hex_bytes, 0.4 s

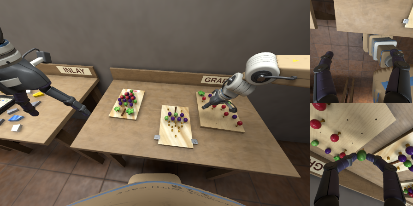R 299 448 381, -2 92 38, -86 18 -48, 17, tips 0 -17 146, 0 17 146. L -272 237 176, 0 100 0, 100 0 1, 126, tips 0 75 146, 0 -74 147. Base. Camera 557, 0 75 66, 100 0 0

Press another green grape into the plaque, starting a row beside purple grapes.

7E0C7573C8167FA818FA88008008008008008008037F8803800800800000800800800800800800800800800
